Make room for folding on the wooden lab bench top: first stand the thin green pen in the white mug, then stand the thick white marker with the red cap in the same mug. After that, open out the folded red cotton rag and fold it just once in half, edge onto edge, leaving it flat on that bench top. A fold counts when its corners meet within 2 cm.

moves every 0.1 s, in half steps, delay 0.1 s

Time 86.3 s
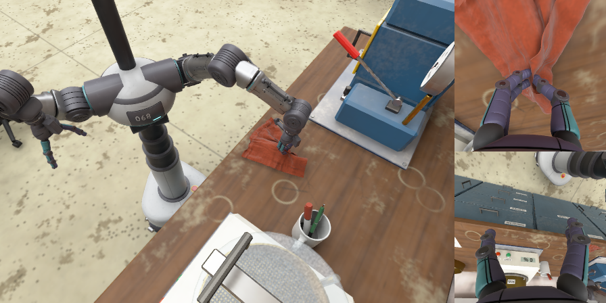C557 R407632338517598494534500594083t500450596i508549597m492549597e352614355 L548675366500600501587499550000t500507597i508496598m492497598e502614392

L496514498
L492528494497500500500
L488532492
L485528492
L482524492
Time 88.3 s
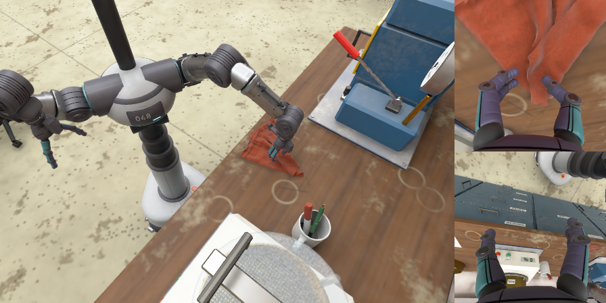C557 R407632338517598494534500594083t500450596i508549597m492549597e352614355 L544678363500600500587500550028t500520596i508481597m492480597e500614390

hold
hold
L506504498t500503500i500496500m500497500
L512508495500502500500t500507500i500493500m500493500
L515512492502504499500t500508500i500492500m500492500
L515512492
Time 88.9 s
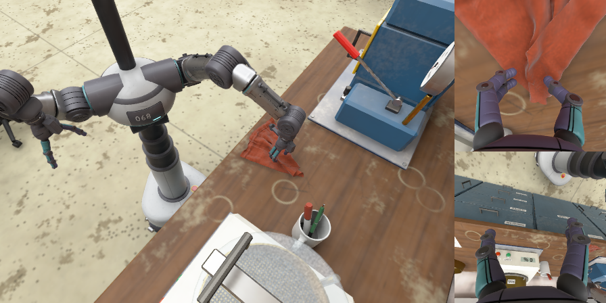C557 R407632338517598494534500594083t500450596i508549597m492549597e352614355 L545678362500600500587500549035t500524596i508477597m492477597e501615390

L515510492500504500500
L513510494
L510514494502502499500
L509518495502502499500
L506520498
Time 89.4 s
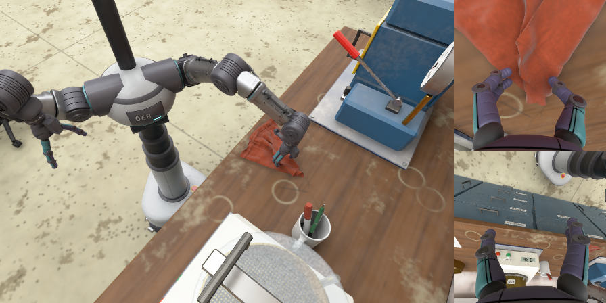C557 R407632338517598494534500594083t500450596i508549597m492549597e352614355 L548682360501600501589499547044t500528596i508473597m492473597e504619389

L500520500t500502500i500498500m500498500
L497514500t500503500i500497500m500497500
L496504498t500502500i500498500m500499500
L495502497t500505500i500494500m500494500
L495502497t500502500i500496500m500497500
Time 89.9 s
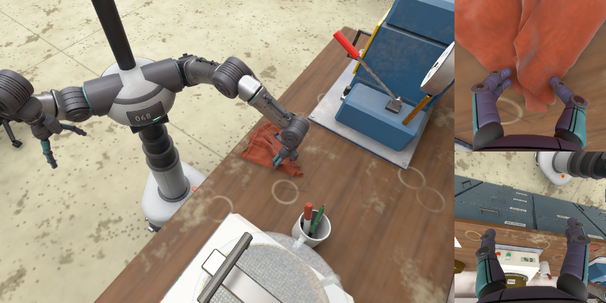C557 R407632338517598494534500594083t500450596i508549597m492549597e352614355 L548685360501600501589499546047t500530596i508472597m492472597e505621388

L493502498t500505500i500493500m500492500
L493502498t500502500i500496500m500496500
L493502495t500505500i500492500m500492500
L493502495t500502500i500495500m500495500
L495502497t500505499i500493500m500492500
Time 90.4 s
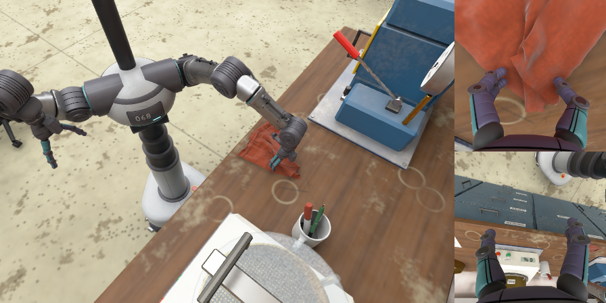C557 R407632338517598494534500594083t500450596i508549597m492549597e352614355 L547685359501600501589499546059t500536596i508465597m492465597e504621388

L495502497t500503499i500496500m500496500
L493502498t500506499i500493500m500494500
L493502498t500503500i500496500m500497500
L493502498t500503500i500493499m500494499
L495502497t500500501i500496500
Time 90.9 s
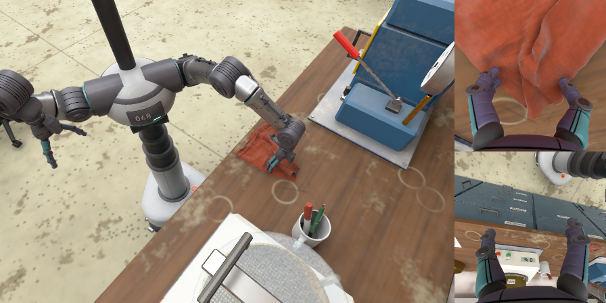C557 R407632338517598494534500594083t500450596i508549597m492549597e352614355 L546685358501600501589499546072t500542595i508458597m492459597e503620387

L495502497t500503501i500494499m500493499
L495502497t500507501i500492499m500491499
Lt500509500i500491498m500490499
L497498500
L500476500t500504498i500499500m500499500e490492498
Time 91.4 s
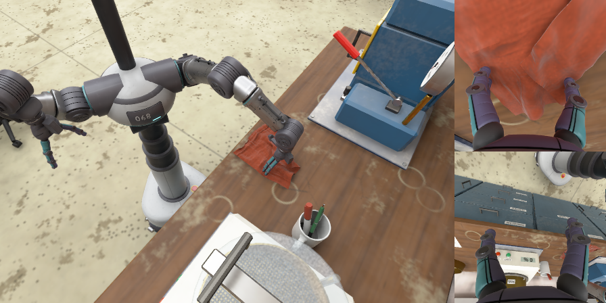C557 R407632338517598494534500594083t500450596i508549597m492549597e352614355 L544685358501600501589499546083t500550596i508447595m492446595e502620387

L500454500t500501499i500504502m500505502
L500442500t500499500i500505502m500506502
L498444501t500498501
L500464500m500502501
L500486500
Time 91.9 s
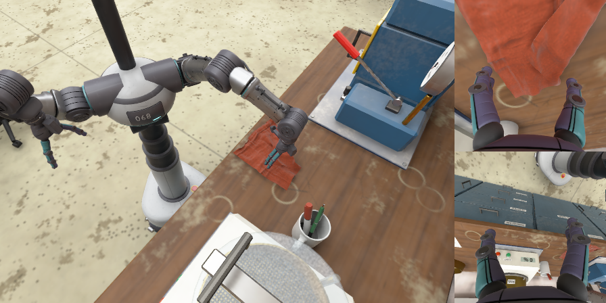C557 R407632338517598494534500594083t500450596i508549597m492549597e352614355 L544674358501600501589499546083t500551596i508450596m492450597e500616388

hold
Lt500499500m500501500
Lt500498500i500502500m500502500
L500504503500498500500t500495500i500506500m500505500
L498506504500496500500t500492500i500509500m500508500
L498506504500494500500t500490500i500511500m500510500
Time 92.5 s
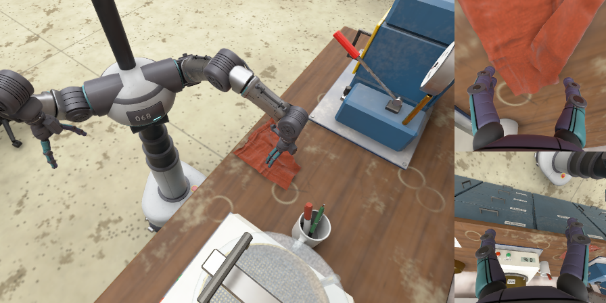C557 R407632338517598494534500594083t500450596i508549597m492549597e352614355 L544673358501600501588499547081t500547596i508455597m492454597e500616389

L500506506500494500500t500489500i500511500m500511500
L500508506500494500500t500491500i500511500m500510500
L500508506498494501500t500493500i500512500m500510500
L500506506498494501500t500495500i500512500m500511500
L500506506500494500500t500495500i500512500m500511500
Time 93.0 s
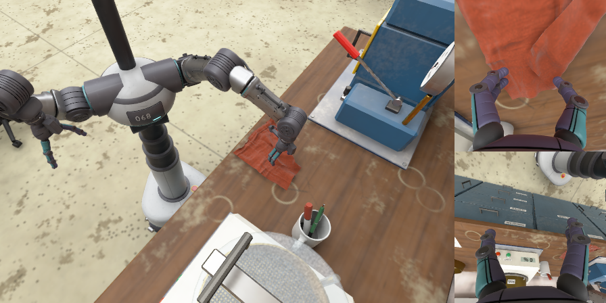C557 R407632338517598494534500594083t500450596i508549597m492549597e352614355 L544675359501600500586499552053t500534596i508471597m492469597e500615389

L500506506500494500500t500494500i500505500m500511500
L498506504500494500500t500493500i500505500m500505500
L498506504500494500500t500492500i500503500m500505500
L500506506500494500500t500491500
L500508506500494500500t500498499i500505499m500505499
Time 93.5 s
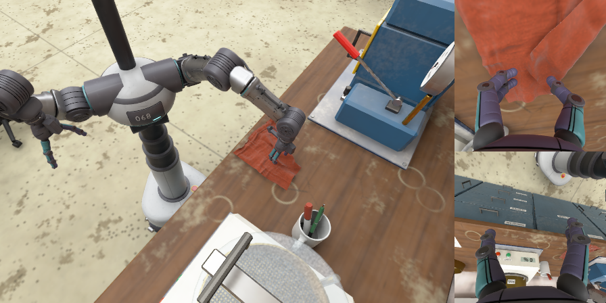C557 R407632338517598494534500594083t500450596i508549597m492549597e352614355 L544677361501600500583499556034t500525597i508480597m492480597e500615389

L500508506498494501500t500499500i500501500m500501500
L498506504498494501500t500499500
L498506504500494500500t500497500m500499500
L500506506500494500500
L500506506500494500500
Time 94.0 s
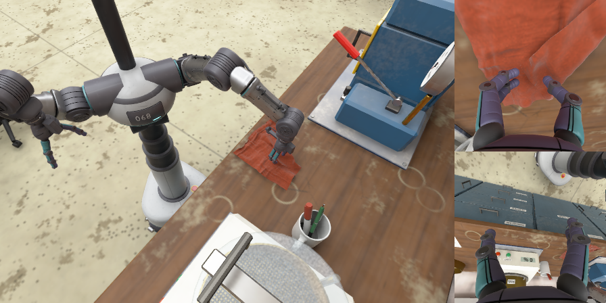C557 R407632338517598494534500594083t500450596i508549597m492549597e352614355 L544679362500600500579500561028t500521596i508482597m492482597e500615389

hold
hold
hold
L497512503
L495524504
L495524504
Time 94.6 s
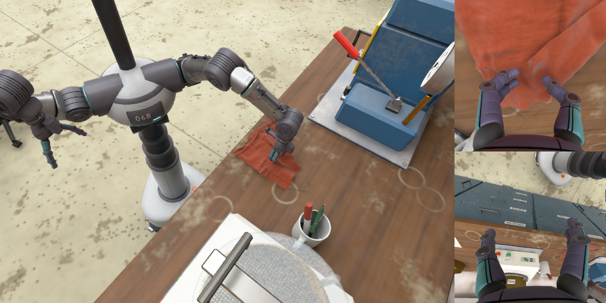C557 R407632338517598494534500594083t500450596i508549597m492549597e352614355 L543681363500600500578500563027t500520596i508481597m492482597e500615389

L498518501
hold
L500502500
hold
Lt500496500i500504500m500504500
Lt500495500i500505500m500505500
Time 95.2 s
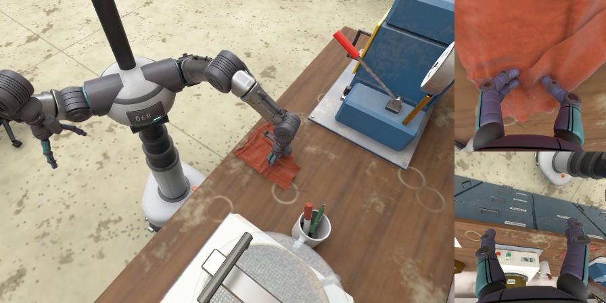C557 R407632338517598494534500594083t500450596i508549597m492549597e352614355 L543685363500600500578500563027t500520596i508481597m492482597e500616388

Lt500495500i500505500m500505500
Lt500495500i500505500m500506500
Lt500495500i500505500m500506500
Lt500495500i500505500m500506500
Lt500495500i500505500m500506500
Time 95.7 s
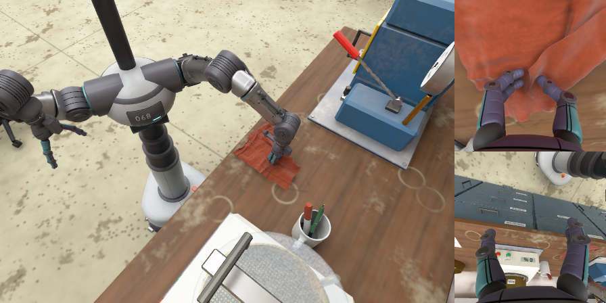C557 R407632338517598494534500594083t500450596i508549597m492549597e352614355 L543685363500600500578500563014t500513596i508488597m492488597e500616388

Lt500495500i500505500m500506500
Lt500495500i500505500m500506500
Lt500495500i500506500m500506500
Lt500495500i500506500m500506500
Lt500494500i500506500m500507500
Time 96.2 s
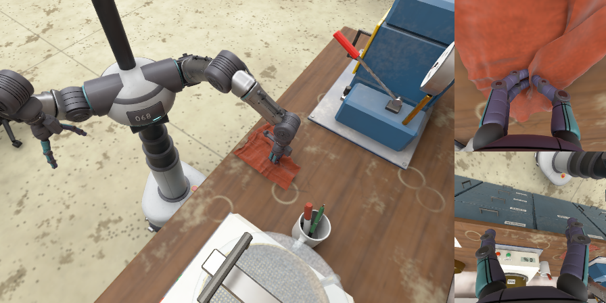C557 R407632338517598494534500594083t500450596i508549597m492549597e352614355 L543685363500600500578500563000t500507596i508494597m492496597e500616388

Lt500493499i500507499
Lt500495498i500504499m500505498
Lt500489495i500508496m500510495
Lt500485492i500512494m500514493
L503496503t500483492i500513494m500515493
L507484505
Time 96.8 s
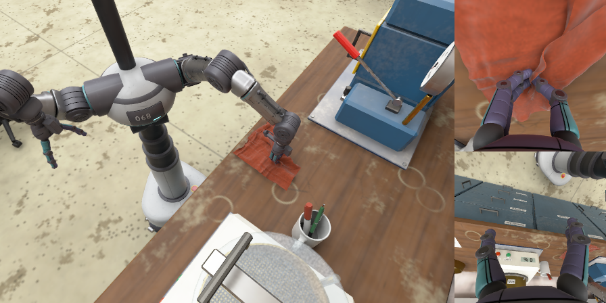C557 R407632338517598494534500594083t500450596i508549597m492549597e352614355 L543684363500600500578500563000t500506598i508497598m492497599e500616388

L509474508t500484492
L512470511
L509476511
L504488505
L500496500
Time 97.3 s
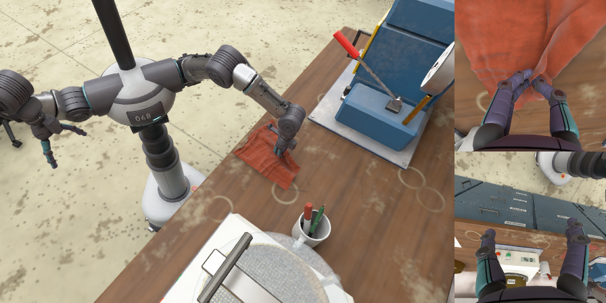C557 R407632338517598494534500594083t500450596i508549597m492549597e352614355 L545679365500600500578500563000t500506598i508498598m492498599e501614390

hold
hold
L517480504493504514500
L535460507487510525500
L550456515483514529500
L557464522479514524500
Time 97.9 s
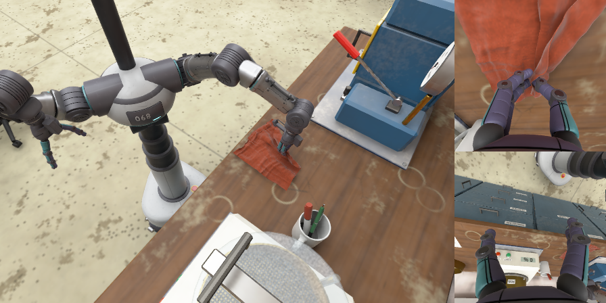C557 R407632338517598494534500594083t500450596i508549597m492549597e352614355 L549674365491599495579510560000t500506598i508498598m492498599e506616394

L558474526474514512500
L556484525470514499500
L552494523469514492500
L548502522470514487500
L544510520471514483500
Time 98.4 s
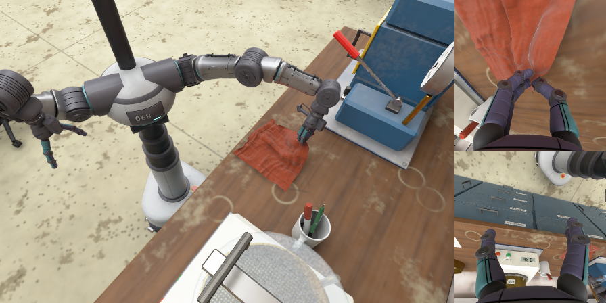C557 R407632338517598494534500594083t500450596i508549597m492549597e352614355 L563668371481595474585529544000t500506598i508498598m492498599e521626405

L540516518473516481500
L534524515474518483500
L530532513476520481500
L525540510477522483500
L517542507480524486500
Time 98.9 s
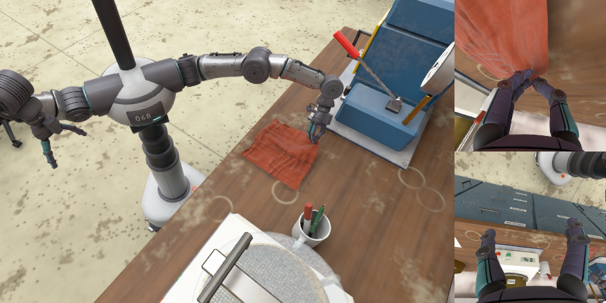C557 R407632338517598494534500594083t500450596i508549597m492549597e352614355 L574674375490588453595523523000t500506598i508498598m492498599e526631413

L510528505488516492500
hold
hold
hold
hold
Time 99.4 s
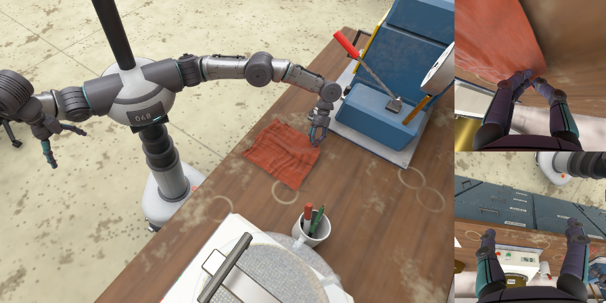C557 R407632338517598494534500594083t500450596i508549597m492549597e352614355 L576679376489584446598518510000t500506598i508498598m492498599e528636415

L511500498496494493500
L522500494494488487500
L527500495492486485500
L527500495491486487500i500511494m500513493
L517500495t500490494i500506496m500507495
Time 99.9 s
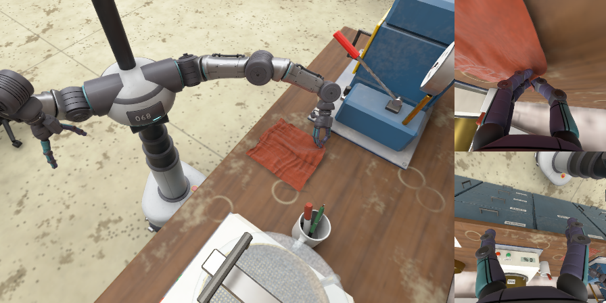C557 R407632338517598494534500594083t500450596i508549597m492549597e352614355 L581680375501582442598511517000t500506598i508498598m492498599e528635416

Lt500500497i500496498m500497497
Lt500508498i500490499m500490498
Lt500509499i500489499m500488499
Lt500509500i500490500m500489500
Lt500504500i500495500m500494500
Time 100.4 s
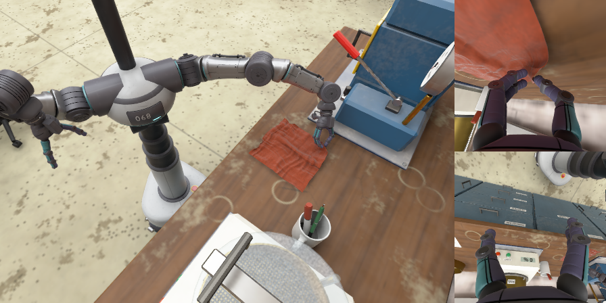C557 R407632338517598494534500594083t500450596i508549597m492549597e352614355 L582680375504581441598509519011t500512596i508490597m492490597e528636416

Lm500498500
hold
hold
L510480502505500488500
L513460502508500479500t500502500i500498500m500498500
L485452495515494490500t500504500i500496500m500497500e471430488
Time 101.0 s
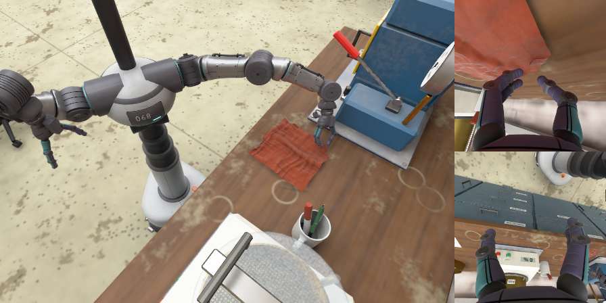C557 R407632338517598494534500594083t500450596i508549597m492549597e352614355 L584677375508582443598503519017t500514596i508486597m492486597e528635416

L451452490521484503500e453406477
L427458487522476513500
L417466487520474517500i500499500
L413476489520474517500m500499500
L413482486520474517500
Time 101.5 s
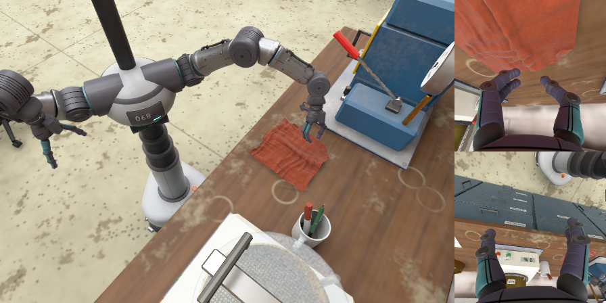C557 R407632338517598494534500594083t500450596i508549597m492549597e352614355 L568667372511591460593504536024t500518596i508483597m492483597e516614411

L412488484520472517500
L412494484519472515500
L413502486520472514500e428480454
L415506484520470514500e428490451
L413512483521470511500
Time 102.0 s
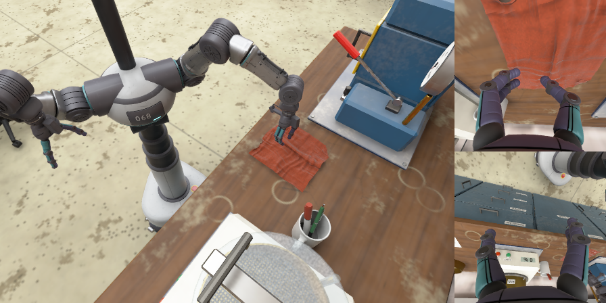C557 R407632338517598494534500594083t500450596i508549597m492549597e352614355 L545665369506598480580507560024t500518596i508483597m492483597e497603401

L413518483521472511500
L415524484521472508500
L420528485521472508500
L450518491512482505500
hold
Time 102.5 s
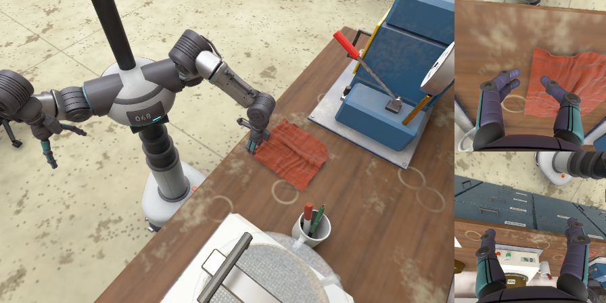C557 R407632338517598494534500594083t500450596i508549597m492549597e352614355 L523671365501600500561500579024t500518596i508483597m492483597e479604390

hold
hold
hold
hold
L530520513
L555542523
